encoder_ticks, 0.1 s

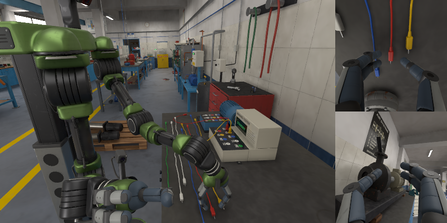R joints 70 -8 136 79 -49 0, 339 -611 1340, 43 -69 58, -90 -35 26, 40, tips 0 -29 145, 12 28 147, -12 28 146. L joints -52 46 52 -27 -69 -129, 542 -311 980, -2 -8 -100, 100 -10 -2, 40, tips 0 29 145, 12 -28 147, -12 -28 147. Torso joints 682. Base. Camera 364 -784 1531, 4 94 -35, 100 -5 -3
2839,1953,3600,2943,1486,2047,40,0,-29,145,12,28,147,-12,28,146,1456,2576,2638,1746,1267,583,40,0,29,145,12,-28,147,-12,-28,147,682,0,0,2048

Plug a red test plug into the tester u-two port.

2839,1953,3600,2943,1486,2047,41,0,-29,145,12,29,147,-12,28,146,1457,2571,2624,1749,1289,581,31,0,24,145,12,-23,147,-12,-23,147,682,0,0,2048
